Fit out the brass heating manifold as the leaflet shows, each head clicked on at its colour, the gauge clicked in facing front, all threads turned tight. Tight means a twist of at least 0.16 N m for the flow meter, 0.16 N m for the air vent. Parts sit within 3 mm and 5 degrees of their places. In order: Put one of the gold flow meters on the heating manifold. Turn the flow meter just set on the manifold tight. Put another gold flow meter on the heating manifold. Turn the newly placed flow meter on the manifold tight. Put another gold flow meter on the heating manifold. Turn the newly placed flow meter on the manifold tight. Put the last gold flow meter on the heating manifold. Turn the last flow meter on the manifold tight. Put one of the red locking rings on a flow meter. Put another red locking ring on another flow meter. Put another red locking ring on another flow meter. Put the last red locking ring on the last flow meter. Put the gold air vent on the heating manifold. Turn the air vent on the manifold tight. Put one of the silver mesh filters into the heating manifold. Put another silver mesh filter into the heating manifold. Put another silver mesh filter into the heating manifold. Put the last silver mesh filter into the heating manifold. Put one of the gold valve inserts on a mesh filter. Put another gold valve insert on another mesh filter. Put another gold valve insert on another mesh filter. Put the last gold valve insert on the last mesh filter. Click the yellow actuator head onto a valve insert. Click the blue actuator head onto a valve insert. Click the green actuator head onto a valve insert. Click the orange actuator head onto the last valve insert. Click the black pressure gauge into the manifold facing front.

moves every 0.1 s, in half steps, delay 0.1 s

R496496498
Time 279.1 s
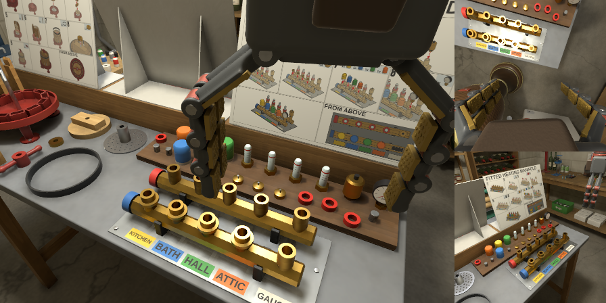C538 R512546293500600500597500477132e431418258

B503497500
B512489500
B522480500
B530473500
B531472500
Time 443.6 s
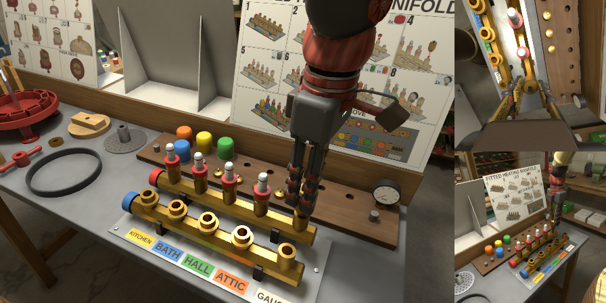C538 R529586333500600500577500564034e468440292

R496498498500616500500
R496498498500616500500
R496498498500616500500
R496498498500616500500
R496498498500616500500
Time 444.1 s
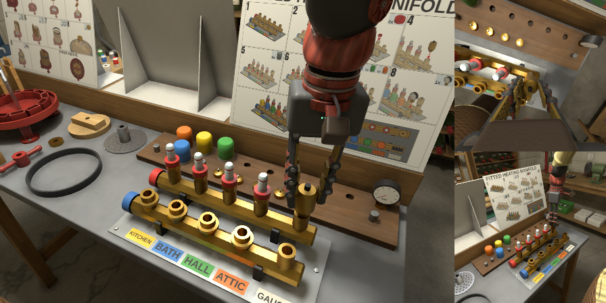C538 R529586333500600500594500467034e468440292

R496498498500616500500
R496498498500616500500
R496498498500616500500
R496498498500614500500
R498498499500614500500
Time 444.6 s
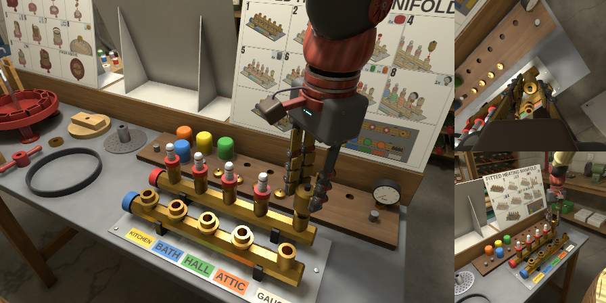C538 R529586333500600500531500405034e468440292

R498498499500616500500
R499498497500616500500
R499498497500616500500
R499498497500616500500
R499498497500616500500
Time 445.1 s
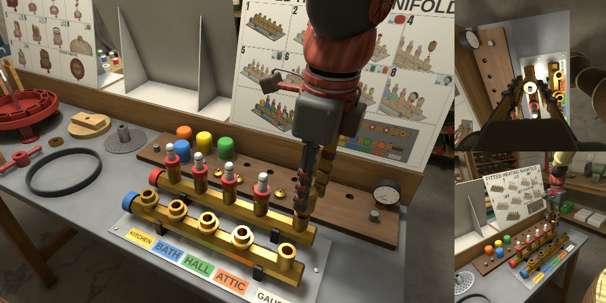C538 R529586333500600500427500431034e469440292

R499498497500614500500
R497498496500614500500
R497498496500610500510
R497498496500578500509
R499498497500542500500
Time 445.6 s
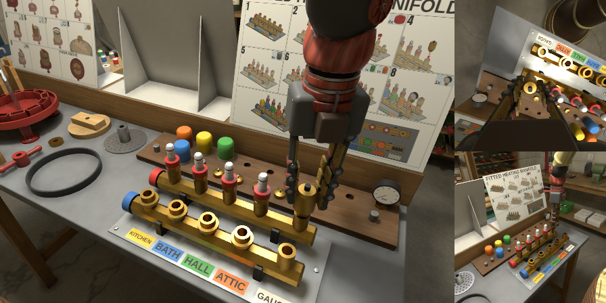C538 R529586333500600500401500516034e468440292

R499498497500516500500
hold
hold
R496496498500490500500
R496496500500450500500
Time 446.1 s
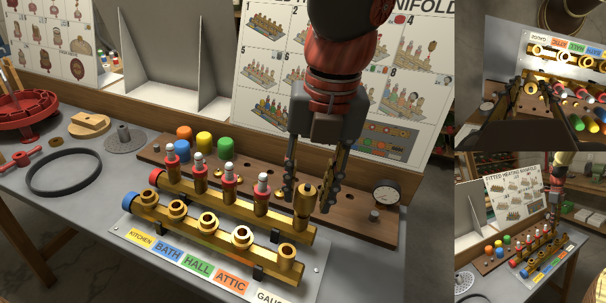C538 R529587332500600500402500521043e469440292

R496496500500408500500
R496496500501382498500
R496496498501378498500
R499496497500376500500
R499496497500376500500
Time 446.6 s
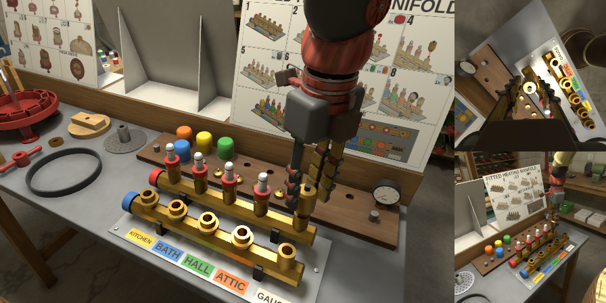C538 R528587333500600500426500432043e468440292

R499496497500376500500
R496496498500378500500
R498496499500378500500
R498496499500378500500
R499496497500376500500
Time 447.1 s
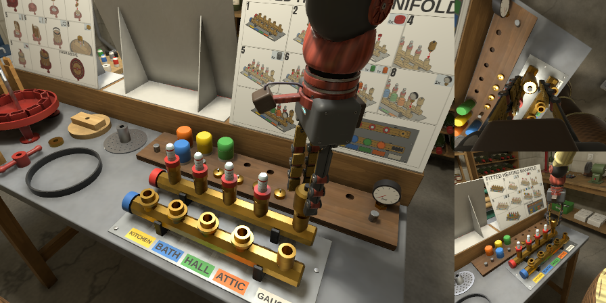C538 R529587333500600500526500403043e469440292

R496496498500376500500
R496496498500376500500
R496496498501378498500
R498496499501378498500
R498496499500378500500
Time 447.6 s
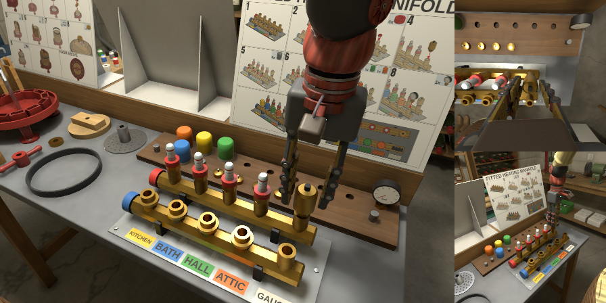C538 R529586333500600500598500478043e468440292

R498496499500376500500
R498496499500376500500
R496496498501376498500
R496496498501378498500
R496496498500378500500
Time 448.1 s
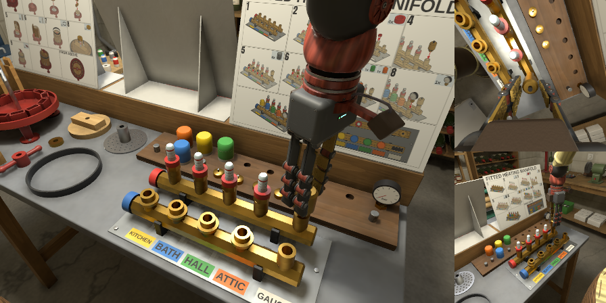C538 R529586333500600500564500577043e468440292

R498496499500378500479
R498496499500376500500
R498496499500384500500
R496496498500426500500
R496496498501470498500
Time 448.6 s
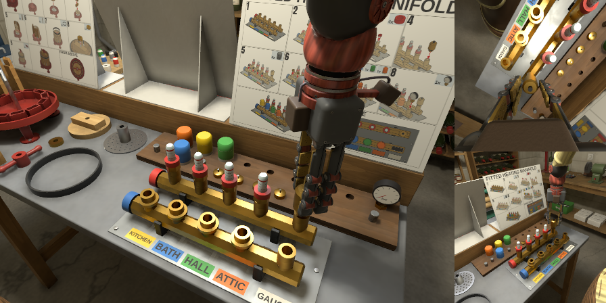C538 R529586333500600500474500596043e468440292

hold
R499496497500500500500
hold
R498498499
hold
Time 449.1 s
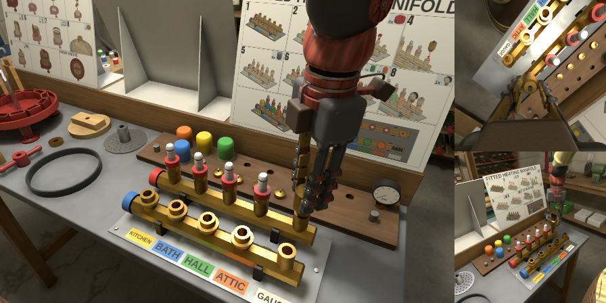C538 R529586333500600500471500596035e468440292

hold
R497498496500548500500
R497498496500596500500
R497498496500620500500
R497498496500622500500
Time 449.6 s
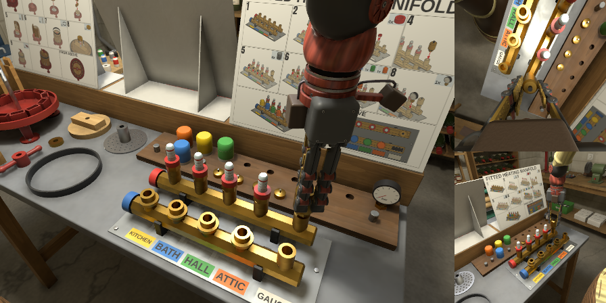C538 R529586333500600500513500599034e468440292

R497498496500622500500
R496498498500622500500
R497498496500620500500
R497498496500620500500
R497498496500622500500
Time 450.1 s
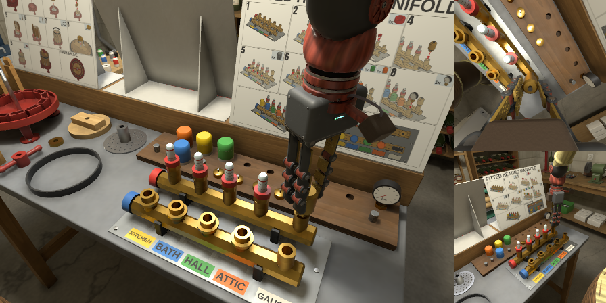C538 R529586333500600500597500525034e468440292

R497498496500622500500
R497498496500622500500
R497498496500622500500
R497498496500622500500
R497498496500622500500
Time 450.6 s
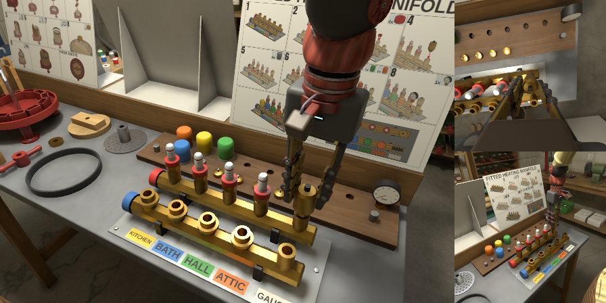C538 R529586333500600500575500434034e468440292

R497498496500622500500
R497498496500622500500
R497498496500620500500
R497498496500620500500
R497498496500622500500
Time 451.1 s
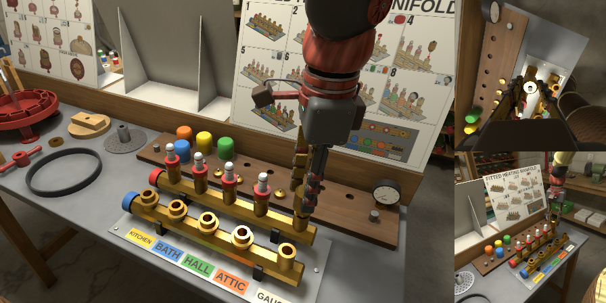C538 R529586333500600500468500405034e468440292

R497498496500622500500
R497498496500622500500
R497498496500622500500
R497498496500622500500
R497498496500616500510
